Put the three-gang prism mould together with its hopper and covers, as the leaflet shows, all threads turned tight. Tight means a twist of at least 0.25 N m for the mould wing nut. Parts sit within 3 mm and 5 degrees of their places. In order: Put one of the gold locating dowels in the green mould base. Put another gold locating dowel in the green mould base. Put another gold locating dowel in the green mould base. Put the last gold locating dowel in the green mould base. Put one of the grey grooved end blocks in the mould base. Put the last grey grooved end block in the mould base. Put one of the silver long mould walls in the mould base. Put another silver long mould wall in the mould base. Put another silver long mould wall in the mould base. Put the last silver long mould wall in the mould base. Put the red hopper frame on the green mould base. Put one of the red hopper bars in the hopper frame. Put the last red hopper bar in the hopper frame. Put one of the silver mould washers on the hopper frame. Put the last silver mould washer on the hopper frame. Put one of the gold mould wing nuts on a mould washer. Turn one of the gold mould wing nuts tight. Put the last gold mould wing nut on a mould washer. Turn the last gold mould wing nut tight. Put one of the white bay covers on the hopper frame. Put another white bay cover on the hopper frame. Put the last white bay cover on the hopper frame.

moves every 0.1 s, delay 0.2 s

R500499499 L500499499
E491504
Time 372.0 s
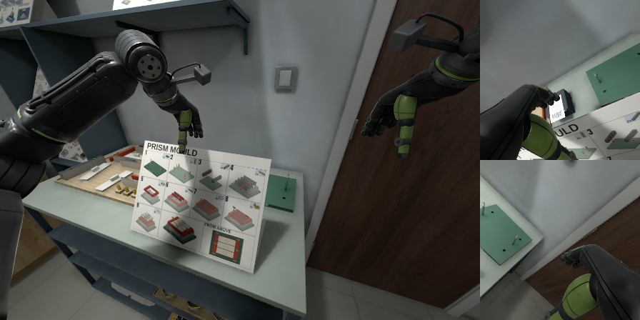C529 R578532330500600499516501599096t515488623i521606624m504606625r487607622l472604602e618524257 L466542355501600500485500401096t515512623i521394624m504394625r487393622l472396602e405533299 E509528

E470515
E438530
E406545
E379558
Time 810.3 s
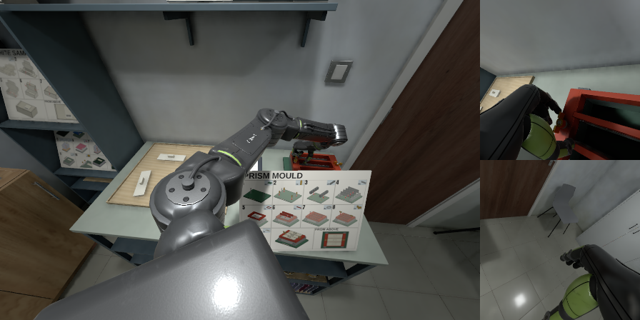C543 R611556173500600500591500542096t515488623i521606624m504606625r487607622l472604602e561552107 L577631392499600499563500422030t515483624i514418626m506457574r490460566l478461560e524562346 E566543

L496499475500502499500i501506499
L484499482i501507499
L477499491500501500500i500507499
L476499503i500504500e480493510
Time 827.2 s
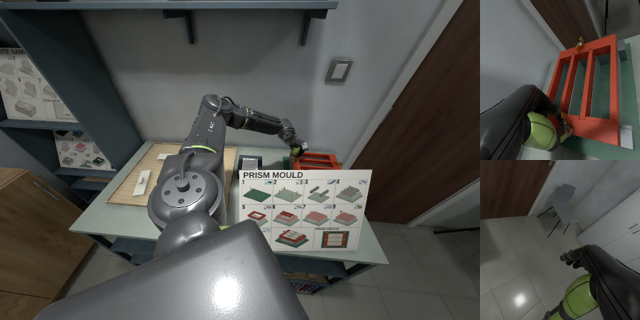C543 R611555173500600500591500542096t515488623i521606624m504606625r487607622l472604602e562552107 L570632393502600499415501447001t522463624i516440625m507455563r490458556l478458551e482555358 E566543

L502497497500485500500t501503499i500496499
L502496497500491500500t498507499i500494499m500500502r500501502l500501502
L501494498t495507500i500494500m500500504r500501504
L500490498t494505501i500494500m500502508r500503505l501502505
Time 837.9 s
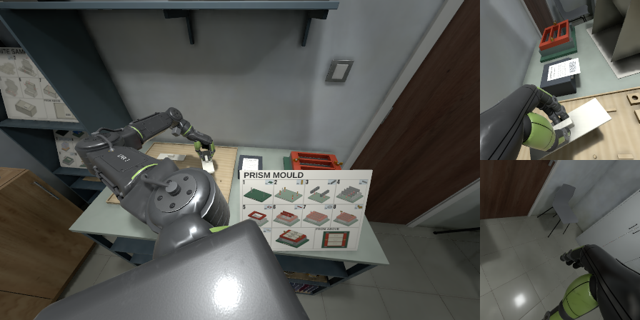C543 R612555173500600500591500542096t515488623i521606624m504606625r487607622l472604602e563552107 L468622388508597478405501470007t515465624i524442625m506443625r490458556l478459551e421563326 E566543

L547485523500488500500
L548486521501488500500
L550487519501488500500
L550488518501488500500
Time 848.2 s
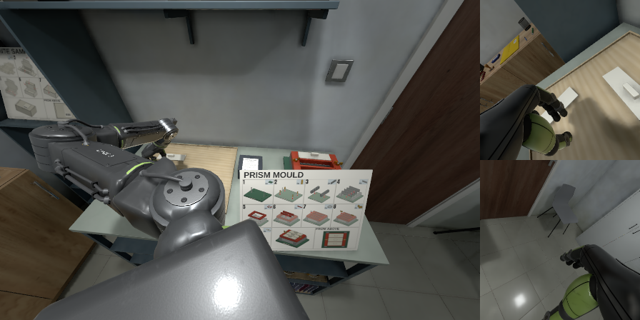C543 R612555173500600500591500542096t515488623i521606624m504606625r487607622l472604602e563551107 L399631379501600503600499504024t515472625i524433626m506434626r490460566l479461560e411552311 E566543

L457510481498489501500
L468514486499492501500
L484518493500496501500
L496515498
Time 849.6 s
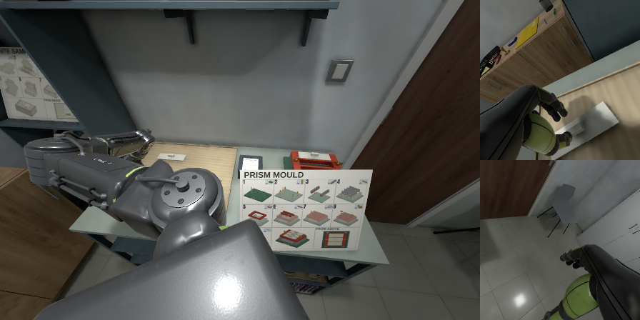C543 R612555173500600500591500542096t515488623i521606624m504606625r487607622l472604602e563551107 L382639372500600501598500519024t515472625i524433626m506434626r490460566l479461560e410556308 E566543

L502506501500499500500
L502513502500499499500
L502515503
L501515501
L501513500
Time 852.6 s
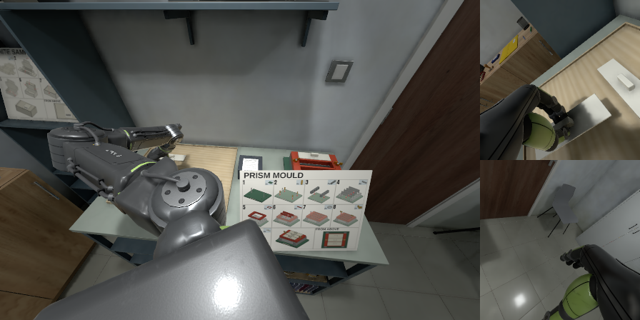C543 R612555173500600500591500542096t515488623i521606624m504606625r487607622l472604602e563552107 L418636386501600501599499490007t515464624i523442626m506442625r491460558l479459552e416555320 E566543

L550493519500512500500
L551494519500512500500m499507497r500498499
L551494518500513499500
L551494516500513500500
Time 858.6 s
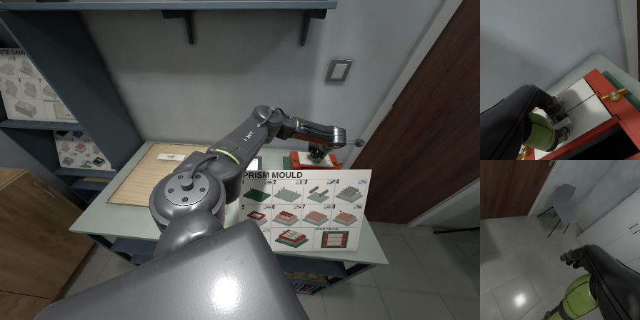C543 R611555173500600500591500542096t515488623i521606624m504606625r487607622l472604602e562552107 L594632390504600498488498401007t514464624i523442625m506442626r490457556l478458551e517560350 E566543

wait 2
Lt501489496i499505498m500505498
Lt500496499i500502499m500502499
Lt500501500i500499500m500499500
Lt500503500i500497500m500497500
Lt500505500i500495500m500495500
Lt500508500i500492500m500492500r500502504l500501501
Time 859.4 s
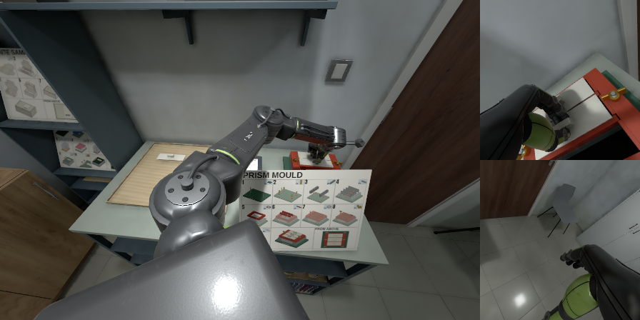C543 R611555173500600500591500542096t515488623i521606624m504606625r487607622l472604602e562552107 L595632390504600498488498401011t514467625i524441625m506441625r490457556l478458551e518560350 E566543

Lt500505500i500494500m500494500r500501504l501502505
Lr500502507l500501504
Ll500501503
Lr500500503l500500502
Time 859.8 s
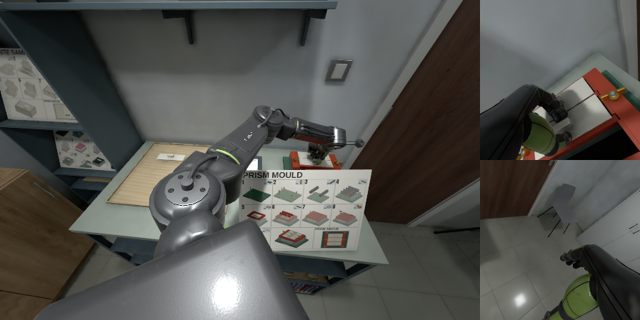C543 R611555173500600500591500542096t515488623i521606624m504606625r487607622l472604602e562552107 L594632390504600497488498401025t514473625i524434625m506434625r490459561l479460555e518560350 E566543

L499498500t501499500r500500502
L499493500r500500502l500500502
L499487500r500500502
L499482499l500500502
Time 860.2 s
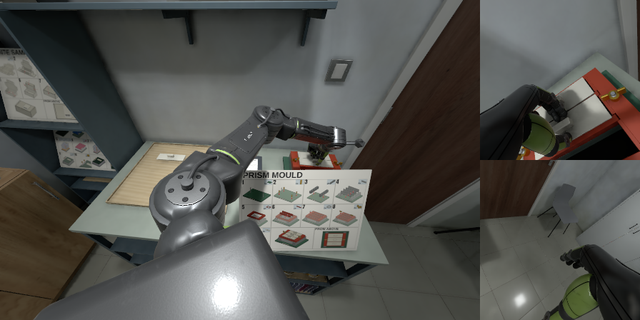C543 R611555173500600500591500542096t515488623i521606624m504606625r487607622l472604602e562552107 L594631390504600497488498401024t515473625i524434625m506434625r490460564l478460557e517559350 E566543

L497478499l501500501
L486474502
L473475505501500501500l501501501
L460485506501499502500e464488513
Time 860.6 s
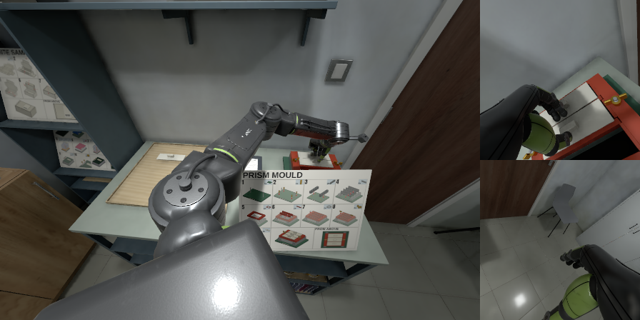C543 R611555173500600500591500542096t515488623i521606624m504606625r487607622l472604602e561552107 L593623390504600498488498401024t515472625i524434625m506433625r490459566l479460559e513555352 E566543

Re499499500 L450497507500499502500e458492512
L447503508500500502500
L446505508500500503500
L447503508
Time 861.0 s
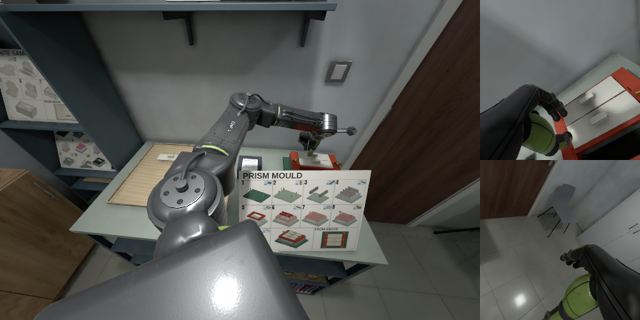C543 R611556173500600500591500542096t515488623i521606624m504606625r487607622l472604602e561552107 L575619393501600499489499401024t515472625i524434625m506433625r490460566l479461560e494553357 E566543

L448502508500500502500
L447502508500500503500
L447503507
L447503507500500502500
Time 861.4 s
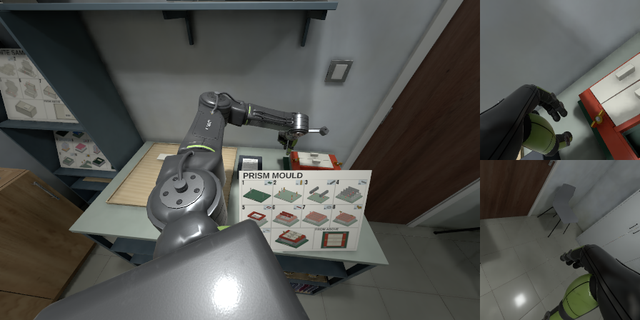C543 R611556173500600500591500542096t515488623i521606624m504606625r487607622l472604602e562552107 L552621396498600500489499401024t515472625i524434625m506433625r490460566l479461560e474553358 E566543

L447503507500499503500
L447503508
L447503508500500502500e459504484
L447503507500500503500e460505481
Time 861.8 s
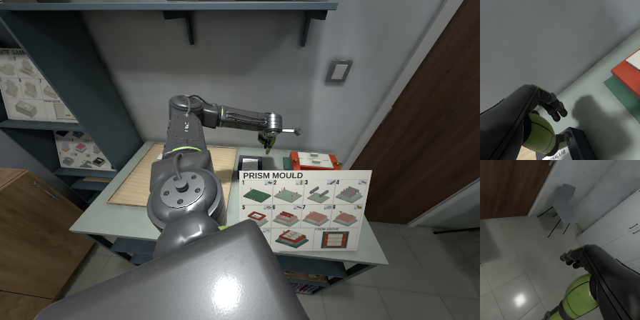C543 R612556173500600500591500542096t515488623i521606624m504606625r487607622l472604602e562552107 L529623400495600500490499401024t515472625i524434625m506433625r490460566l479461560e455554353 E566543

L447503507e463506479
L448502507500500502500e466504479
L448503507500500503500e468501478
L447504507e472502478
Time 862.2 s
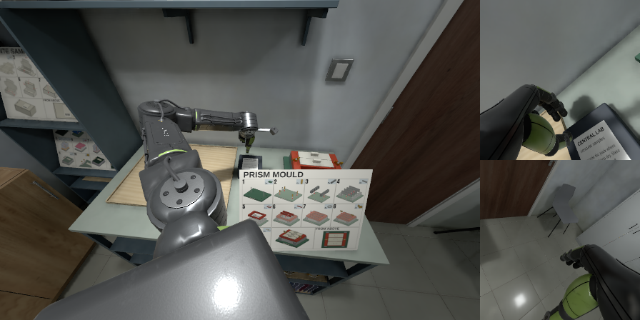C543 R612555173500600500591500542096t515488623i521606624m504606625r487607622l472604602e563551107 L505624403492600500490499401024t515472625i524434625m506433625r490460566l479461560e438556344 E566543

L447503508501499502500e473500477
L448503508501499502500e477501478
L448503507500500503500
L449503507
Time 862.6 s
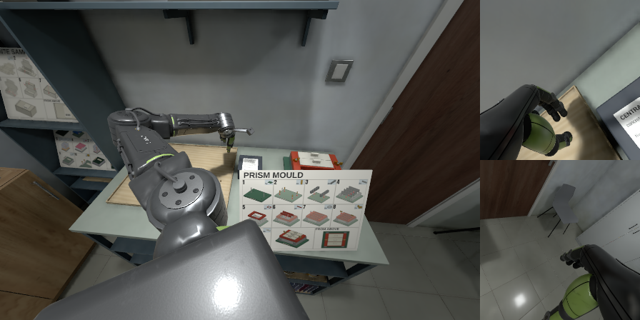C543 R612555173500600500591500542096t515488623i521606624m504606625r487607622l472604602e562552107 L479627407488599500490499400024t515472625i524434625m506433625r490460566l479461560e426557334 E566543

L448503507501500502500
L448503507501500503500
L448503507e489499485
L449503507500499502500e491501487
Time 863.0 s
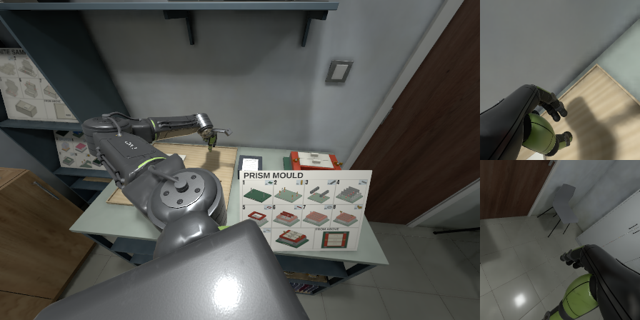C543 R612556173500600500591500542096t515488623i521606624m504606625r487607622l472604602e562552107 L459628410485599501490500400024t515472625i524434625m506433625r490460566l479461560e420555326 E566543

L449503507500499502500e494499492
L449503508501500503500e495499492
L448502508501500503500e497500495
L449502507500500502500e499504499
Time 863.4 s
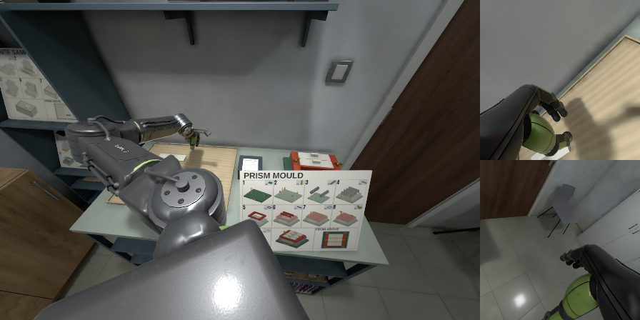C543 R612555173500600500591500542096t515488623i521606624m504606625r487607622l472604602e563552107 L432630414482598501491500400024t515472625i524434625m506433625r490460566l479461560e417554322 E566543

L449504507500500502500e501509501
L453508507501500502500e502517501
L460513505501500502500
L476517503500500502500
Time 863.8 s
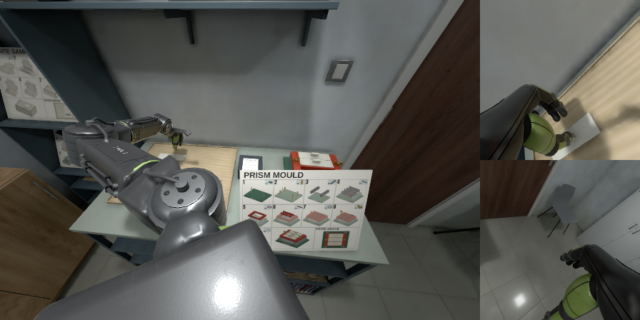C543 R612555173500600500591500542096t515488623i521606624m504606625r487607622l472604602e563552107 L410633417479598502491500400024t515472625i524434625m506433625r490460566l479461560e417559322 E566543

L491516502
L499510501
hold
hold
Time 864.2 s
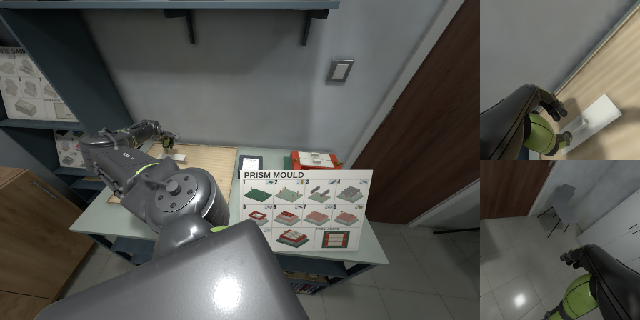C543 R612555173500600500591500542096t515488623i521606624m504606625r487607622l472604602e563551107 L403639418478598502491500400024t515472625i524434625m506433625r490460566l479461560e420565324 E566543

hold
hold
hold
L502499500
L503499499
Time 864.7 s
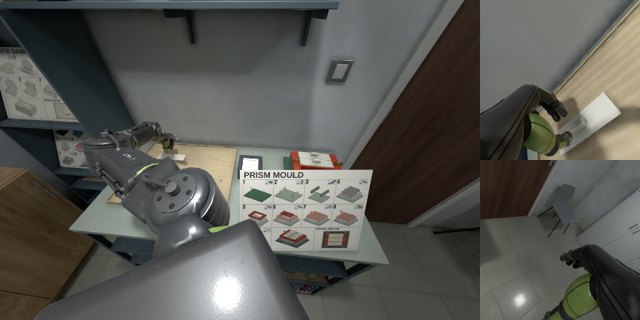C543 R612555173500600500591500542096t515488623i521606624m504606625r487607622l472604602e563552107 L403640418478598502491500400024t515472625i524434625m506433625r490460566l479461560e419565324 E566543

hold
hold
hold
L502508500501499499500
L504517500502499498500
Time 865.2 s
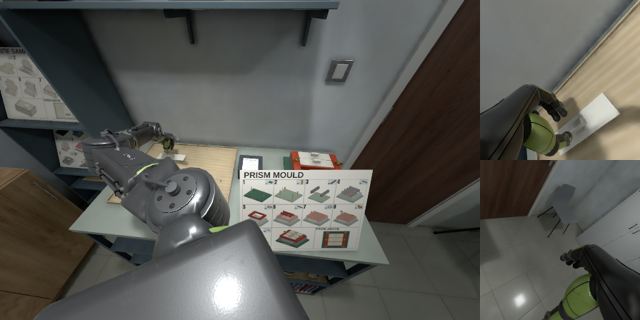C543 R612555173500600500591500542096t515488623i521606624m504606625r487607622l472604602e563552107 L403640418478598502491500400024t515472625i524434625m506433625r490460566l479461560e419565324 E566543

L504519500
L501516499
L501509500
hold
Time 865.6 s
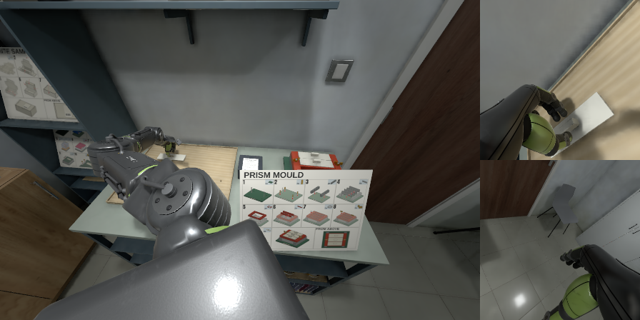C543 R612555173500600500591500542096t515488623i521606624m504606625r487607622l472604602e563552107 L404647418480598503492502400024t515472625i524434625m506433625r490460566l479461560e421571324 E566543

hold
hold
Lt500494500i500504500m500505500
hold
Lt500494500i500504500m500505500
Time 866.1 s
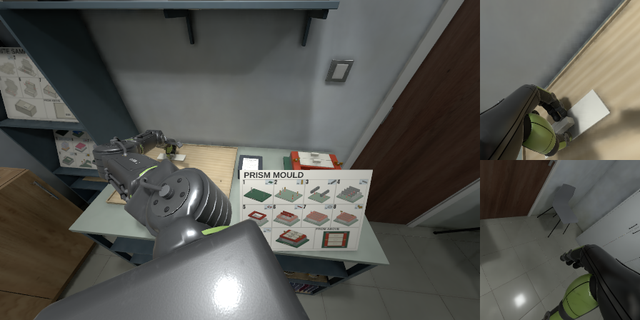C543 R612555173500600500591500542096t515488623i521606624m504606625r487607622l472604602e563552107 L404649418480598503492502400022t515471625i524435625m506435625r490460566l479461560e421571324 E566543

Lt500495500i500504500m500505500
Lt500495500i500504500m500505500
Li500505500m500505500
Lt500500499i500505500m500500499
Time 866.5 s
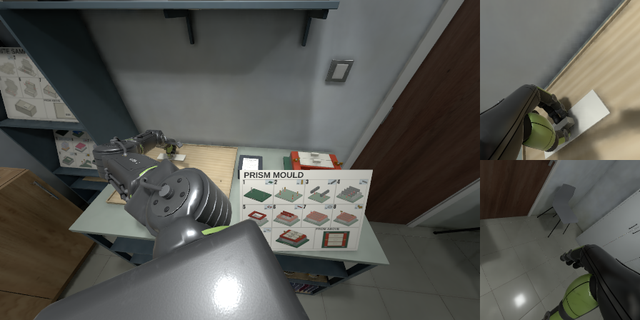C543 R612555173500600500591500542096t515488623i521606624m504606625r487607622l472604602e563552107 L404649418480598503492502400011t515465625i524439625m506440626r490460566l479461560e421571324 E566543

L501499499t500494498i499501499m500503498
Lt501487496i499502498m499505497r500500498l500500498
Lt501482494i499504498m499507497r500500497
L501493500i499506498m499508497r500500497l501500497
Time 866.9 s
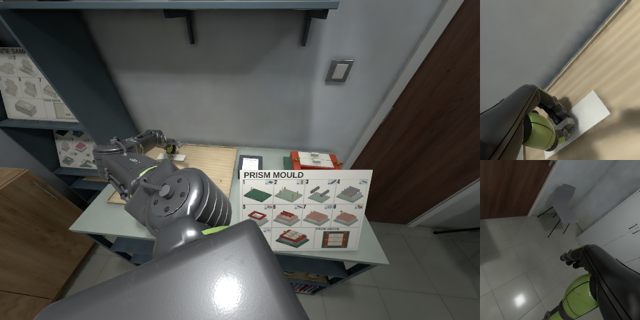C543 R612555173500600500591500542096t515488623i521606624m504606625r487607622l472604602e563552107 L404649418480598503492502400008t515464625i524441625m506441625r490460566l479461559e421571324 E566543

L502482500500501500500t501485495i499507498m500508497r500500497
L506473498500504500500r500500497l501499497
L513467495500509500500r500500497
L519469494500514500500
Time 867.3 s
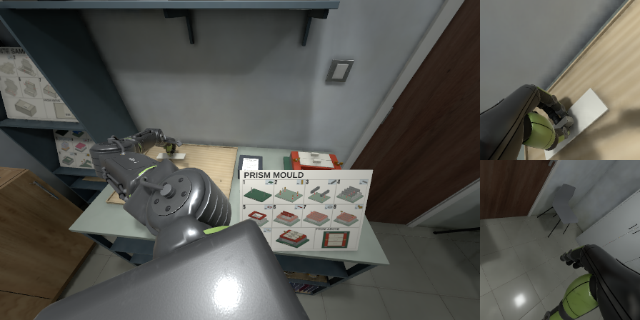C543 R612555173500600500591500542096t515488623i521606624m504606625r487607622l472604602e563552107 L405644418480598503491502400007t515463624i524441625m506441626r490460562l479461556e419567322 E566543

L523476493499516500500r500500497l500500498
L524481493499517500500
L524482494500518500500
L524483494500518500500r499499498l500499498
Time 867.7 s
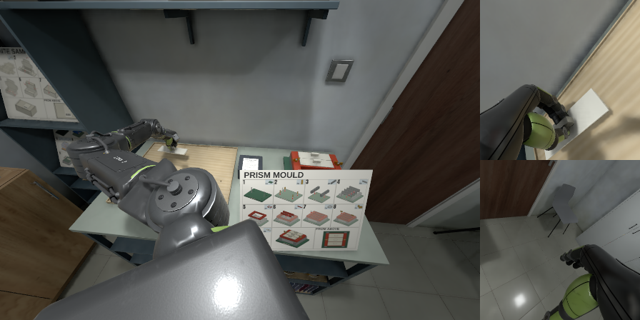C543 R612555173500600500591500542096t515488623i521606624m504606625r487607622l472604602e563552107 L413632415481598507470501405007t515463624i524441625m507441626r490460559l479460554e415563317 E566543

L524483493499517500500
L524482493499517500500
L524482493500518500500r500498499l500499499
L523483493500518500500
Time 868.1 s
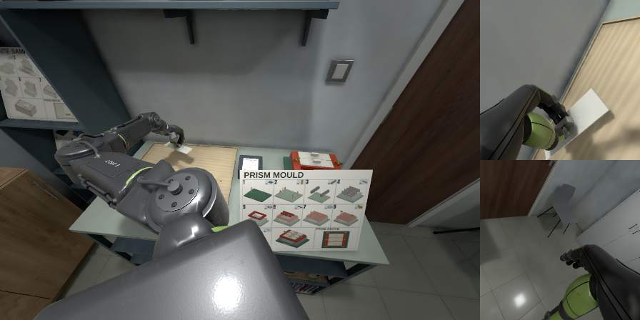C543 R612555173500600500591500542096t515488623i521606624m504606625r487607622l472604602e563551107 L423625413483598512445501416007t515463624i524441625m507441626r490459557l479459551e414563315 E566543

L524483493500517500500
L524483493499517500500
L524482494499518500500
L524482494500518500500
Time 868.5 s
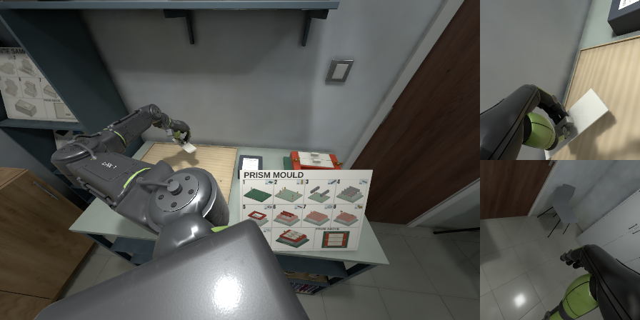C543 R612555173500600500591500542096t515488623i521606624m504606625r487607622l472604602e563552107 L434617410487598517423501436007t515463624i524441625m507441626r490457556l478459551e414563315 E566543

L524483493500517500500
L523483493499517500500
L523482494499517500500
L524482494500517500500
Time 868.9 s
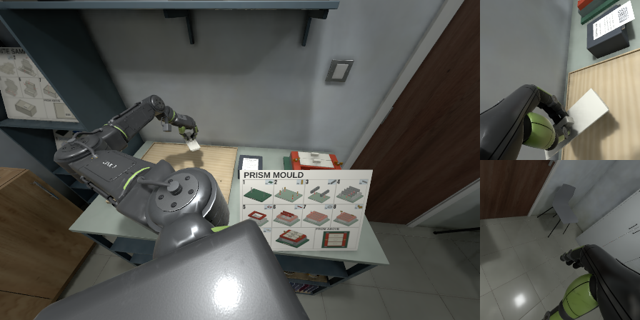C543 R612555173500600500591500542096t515488623i521606624m504606625r487607622l472604602e563552107 L443610407491598520410501456007t515463624i524441625m507441626r490457556l478459551e415562317 E566543

L524483494500517500500
L523486494499517500500
L521492494499516500500
L516501495500512500500
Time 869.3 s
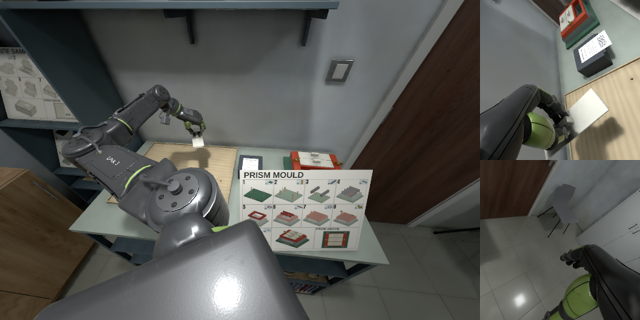C543 R612555173500600500591500542096t515488623i521606624m504606625r487607622l472604602e563552107 L453603405496598522402500482007t515463624i524441625m507441626r490457556l478459551e417561322 E566543

L509511497500507500500
L504513499
hold
hold
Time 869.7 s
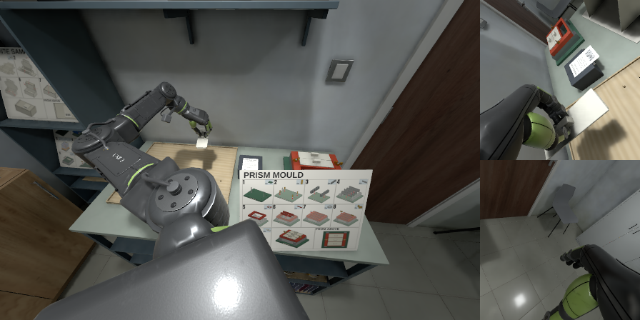C543 R612555173500600500591500542096t515488623i521606624m504606625r487607622l472604602e563552107 L458606403499598522400500497007t515463624i524441625m507441626r490457556l478459551e419562324 E566543

hold
B501500499
L501499499 B508497493
B520491481
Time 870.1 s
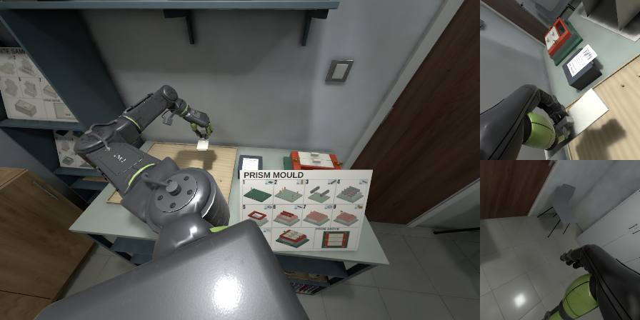C543 R612555173500600500591500542096t515488623i521606624m504606625r487607622l472604602e563552107 L459606403500598522400500497007t515463624i524441625m507441626r490457556l478459551e419562324 E566543

B533484468
B543479458
B549477452
B551476451
